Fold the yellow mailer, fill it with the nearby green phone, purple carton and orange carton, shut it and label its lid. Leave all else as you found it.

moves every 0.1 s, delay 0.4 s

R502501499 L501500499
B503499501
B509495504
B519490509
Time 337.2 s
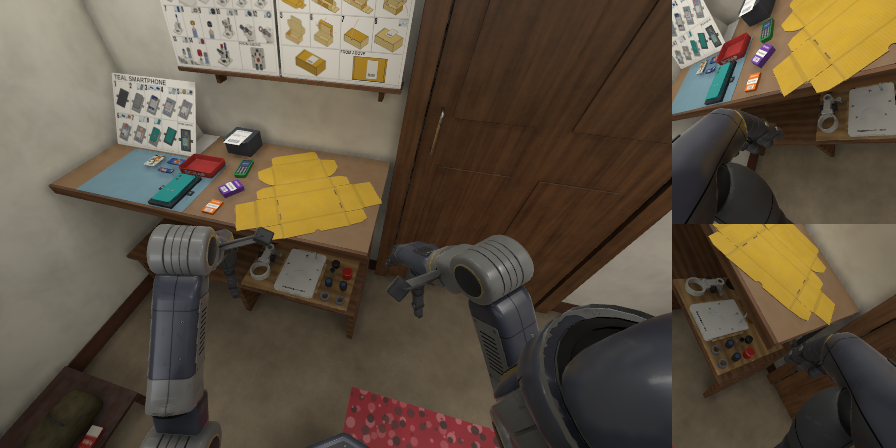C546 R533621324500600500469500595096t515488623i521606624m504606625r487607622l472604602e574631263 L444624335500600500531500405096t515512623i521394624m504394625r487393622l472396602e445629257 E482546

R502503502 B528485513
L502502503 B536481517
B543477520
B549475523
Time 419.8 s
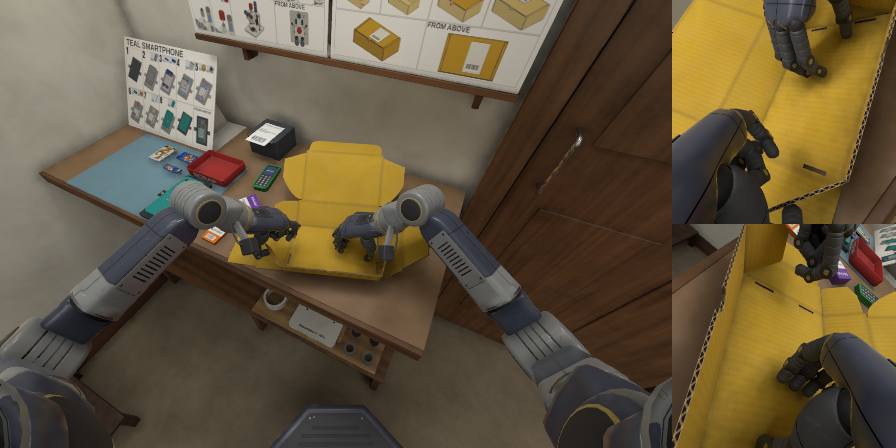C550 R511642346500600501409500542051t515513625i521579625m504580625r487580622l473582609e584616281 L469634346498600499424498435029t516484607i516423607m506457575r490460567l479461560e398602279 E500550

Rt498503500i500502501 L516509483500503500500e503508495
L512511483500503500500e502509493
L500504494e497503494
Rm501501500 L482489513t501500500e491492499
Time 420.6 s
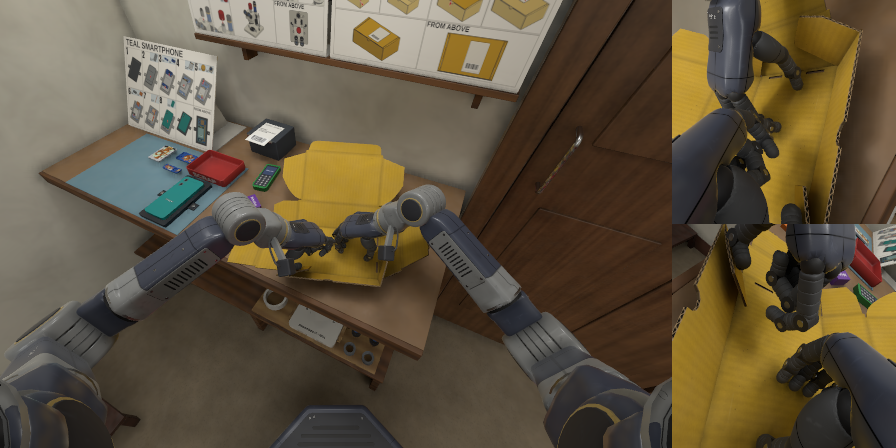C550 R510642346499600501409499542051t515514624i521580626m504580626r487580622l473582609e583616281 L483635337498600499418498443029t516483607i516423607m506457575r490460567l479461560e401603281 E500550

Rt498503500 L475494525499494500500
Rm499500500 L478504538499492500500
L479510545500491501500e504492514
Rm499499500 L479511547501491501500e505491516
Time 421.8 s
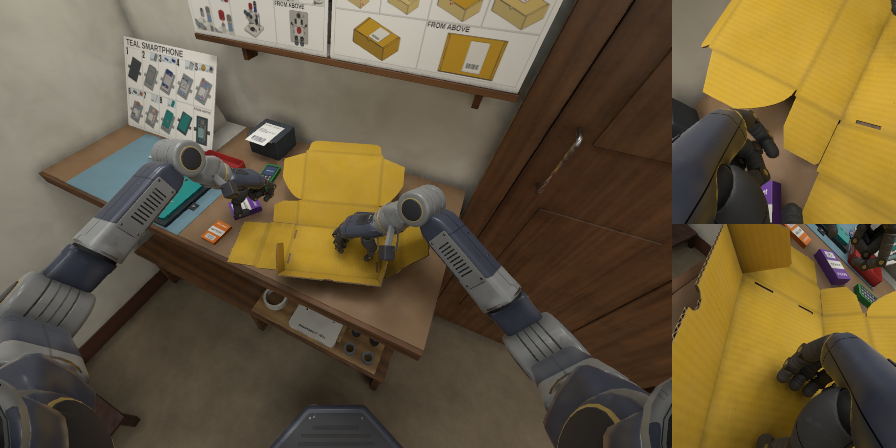C550 R511642346500600501409499542051t515514624i521580625m504580625r487580622l473582609e584616281 L448633375499600498435497424029t516483607i516423607m506457575r490460567l479461560e400594288 E500550

L503480460e480503476
Ri500501500 L508486459e486507477
L516491468i500501500e494507486
L524491481499500500500e501502500
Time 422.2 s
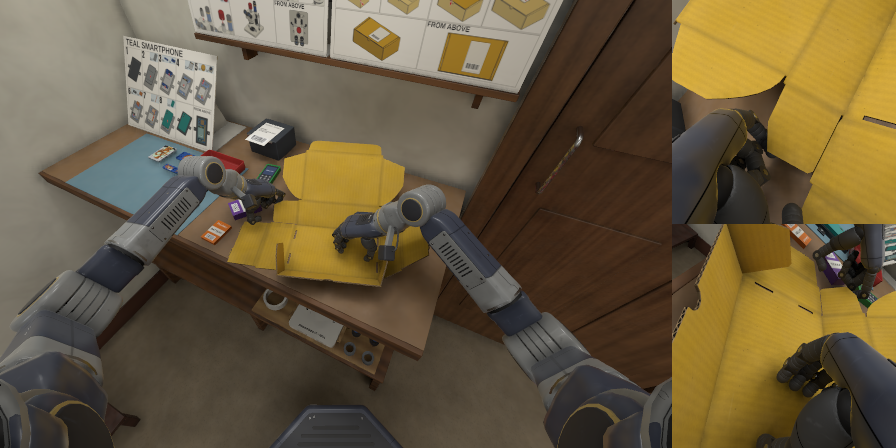C550 R511642346500600500409499542051t515514624i521580625m504580625r487580622l473582609e583616281 L453642374499600499436498423029t516483607i516422607m506456575r490460567l479461560e401598285 E500550

L530491494e507497512
L533492505e512493521
Rm501500501 L533496513e517493525
L532502519e520494525
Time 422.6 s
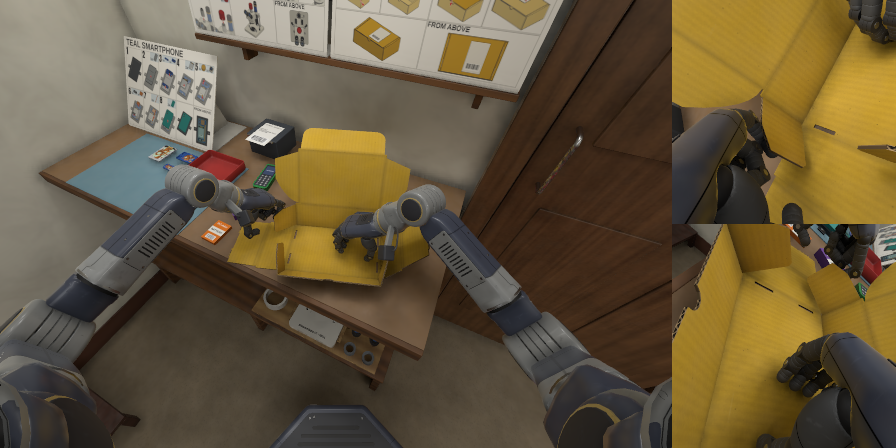C550 R511642346500600501409500542051t515514624i521580625m504580625r487580622l473582609e584616281 L458635359499600499436499423029t516483607i516423607m506456575r490460567l479461560e398600280 E500550

L528509521e520496522
L522515519
L506507510
Ri500501501 L481488496
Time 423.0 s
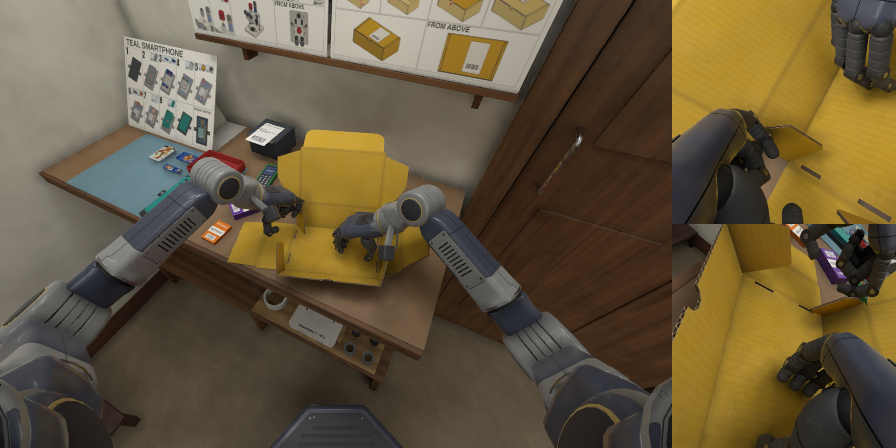C550 R511642346500600501409500542051t515514624i521580625m504580625r487580622l473582609e583616281 L471633362499600498436498423029t516483607i516423607m506456575r490460567l479461560e405598290 E500550

L465478491501502500500
Rm500500501 L464481497501505499500
Rt497504501 L471489500501509498500
Ri500501500 L479498496501514497500
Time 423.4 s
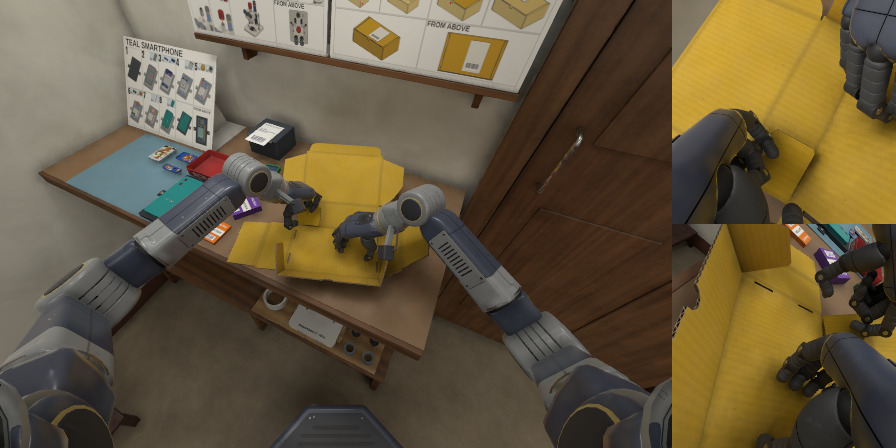C550 R510642346500600501409500542051t516514624i522580625m504580625r487580622l473582609e583616281 L476635368499600498436498423029t516483607i516423607m506456575r490460567l479461560e406597292 E500550

L483503491501518497500e492502489
L483504490502519497500e493502490
L483504490502519497500e496503492
Ri499501500 L483504490501518497500e498503495
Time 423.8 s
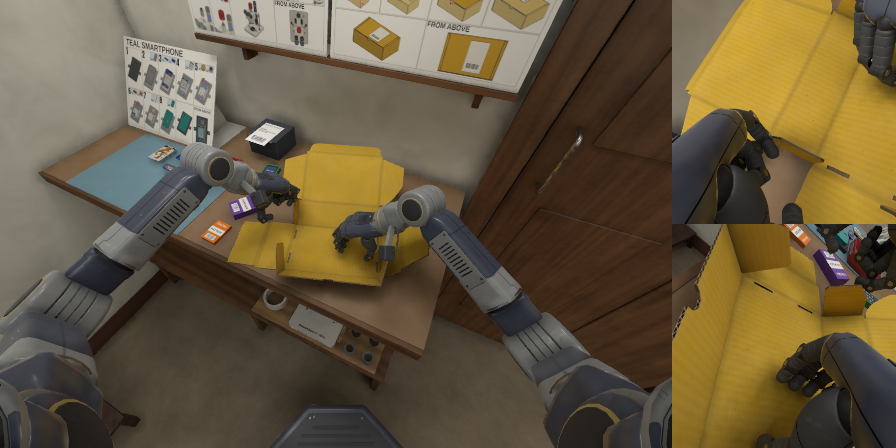C550 R511642346500600501409499542051t515514625i521580626m504580626r487580622l473582609e584616281 L462628366501600500428501430029t516483607i516423607m506456575r490460567l479461560e400597286 E500550

Rt497503499 L483504490501518496500e498501497
L483504490502519496500
Ri500501500 L482507491502519497500
Rm500501500 L481512492501518497500
